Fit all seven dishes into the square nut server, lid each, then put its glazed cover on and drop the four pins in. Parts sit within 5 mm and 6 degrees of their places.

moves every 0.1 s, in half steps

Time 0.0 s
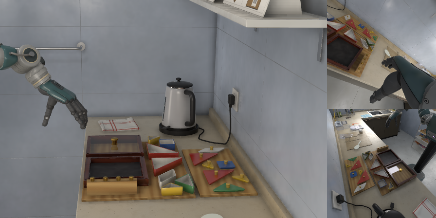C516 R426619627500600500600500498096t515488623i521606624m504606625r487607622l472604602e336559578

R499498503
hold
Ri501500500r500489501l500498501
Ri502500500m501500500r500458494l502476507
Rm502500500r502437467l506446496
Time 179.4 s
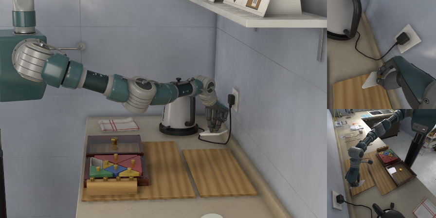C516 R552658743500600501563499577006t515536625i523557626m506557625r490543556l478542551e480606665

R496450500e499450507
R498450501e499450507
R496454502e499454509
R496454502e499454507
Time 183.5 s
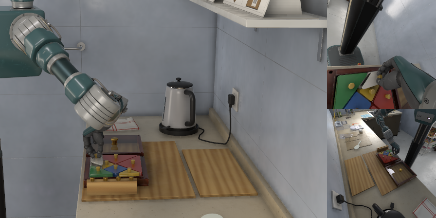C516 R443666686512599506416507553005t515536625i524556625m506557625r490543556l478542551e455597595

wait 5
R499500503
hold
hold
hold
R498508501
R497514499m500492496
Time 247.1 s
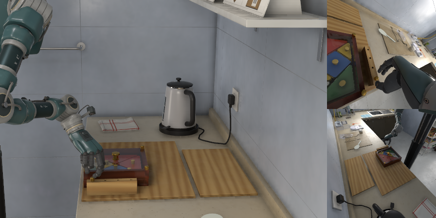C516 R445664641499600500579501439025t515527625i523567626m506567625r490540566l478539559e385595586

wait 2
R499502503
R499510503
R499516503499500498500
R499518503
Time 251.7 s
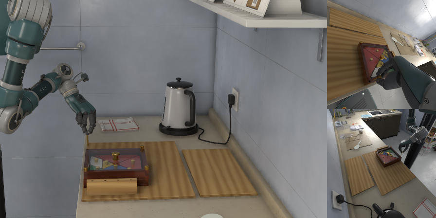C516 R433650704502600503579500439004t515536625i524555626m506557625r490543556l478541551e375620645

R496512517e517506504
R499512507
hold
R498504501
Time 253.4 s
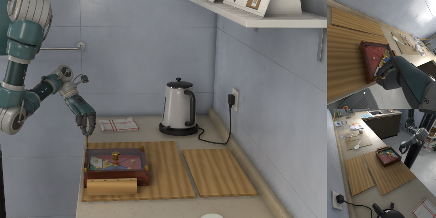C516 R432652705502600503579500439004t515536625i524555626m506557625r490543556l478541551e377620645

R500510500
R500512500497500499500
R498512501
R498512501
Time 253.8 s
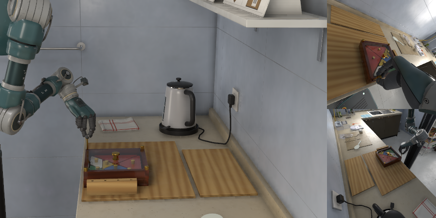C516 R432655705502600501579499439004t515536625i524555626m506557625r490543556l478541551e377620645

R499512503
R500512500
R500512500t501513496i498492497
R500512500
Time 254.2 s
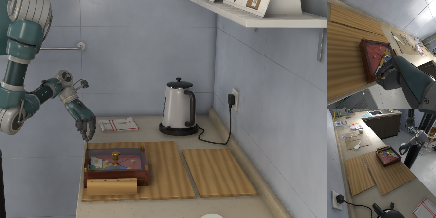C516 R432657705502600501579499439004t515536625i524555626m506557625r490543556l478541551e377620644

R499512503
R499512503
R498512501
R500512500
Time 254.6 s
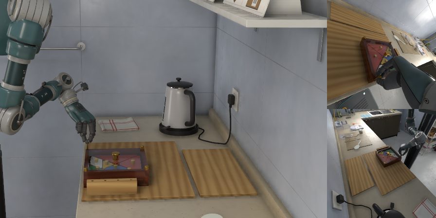C516 R432660705502600501579499439004t515536625i524555626m506557625r490543556l478541551e377620644

R500512500
R501512502
R499512503
R499512503
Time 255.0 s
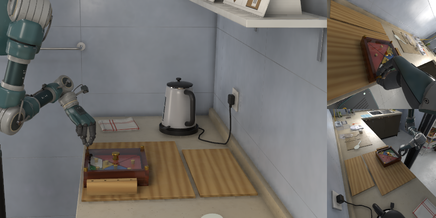C516 R432662705502600501579499439004t515536625i524555626m506557625r490543556l478541551e377620644

R498512501
R498512501
R498512501
R499510503
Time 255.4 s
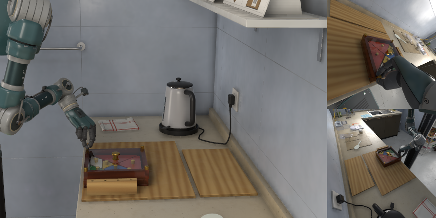C516 R432665705502600501579499439004t515536625i524555626m506557625r490543556l478541551e377620644

hold
hold
Rt501512496
Rt501506499i499496499m500497499
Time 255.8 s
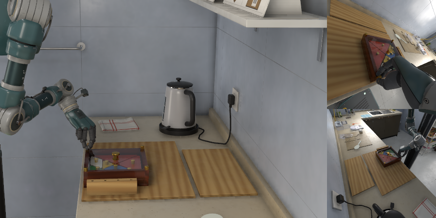C516 R432665705502600501579499439004t515536625i524555626m506557625r490543556l478541551e377620644

Rt500499500i500501500m500501500
hold
Rt500499500i500502500m500502500
R500500500t500498500i500502500m500502500
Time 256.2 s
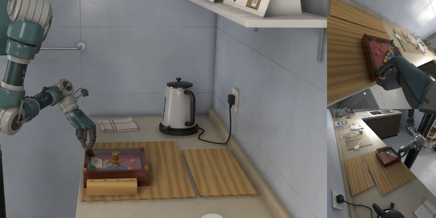C516 R432665705502600502579499439009t515534625i525557626m506559626r490543556l478541551e377620644

Rt500497500i500503500m500503500
Rt500493499i499510499m500508499r500498503l501498502
Rr500498506l500498505
Rm500504500r500498506l500499504
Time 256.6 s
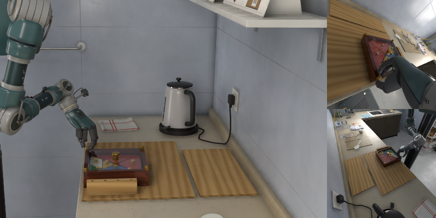C516 R432665705502600502579499439023t514528624i524566625m506567625r490540560l478539554e377620644

Rt500499500i500501500m500499501r500500503l500500503
R499488503t501495500i500504500m500504500r500500502
R499470503t501490500i500510500m500510500r500500502l500500502
R509454505t500485500i500515500m500515500r500500502e510504509
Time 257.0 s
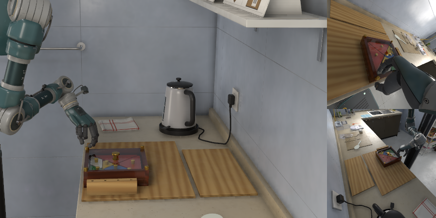C516 R432661705502600502579499439038t515520624i524574625m506574625r490540564l478539557e377620644

R525446509t500487500i500513500m500513500r500500502l500500502e522508517
R547440515m500508500r500500502e548512526
R564440519t500496500l501500501e572516533
R564448519l501500501e581514529
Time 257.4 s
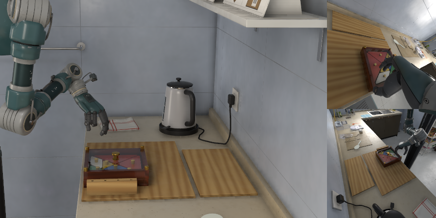C516 R442649708503600502579499439059t515510624i524584625m506584625r490540566l479539559e385622649

R550460516e563508526
R532472510e533502521
R518482507e511500517
R509490505e503500512
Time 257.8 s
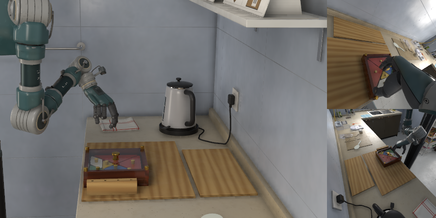C516 R449644710502600502579499439060t515509624i524584625m506584625r490540566l479539559e394623653

R503496503
hold
hold
hold
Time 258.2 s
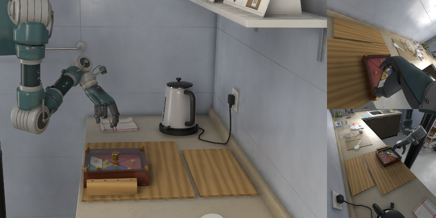C516 R449644710502600502579499439060t515509624i524584625m506584625r490540566l479539559e394623654

hold
hold
hold
hold
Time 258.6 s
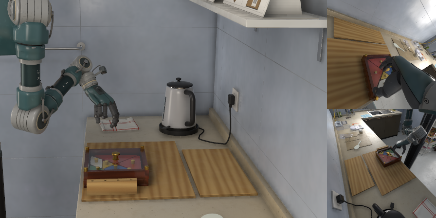C516 R449644710502600502579499439060t515509624i524584625m506584625r490540566l479539559e394623654

done
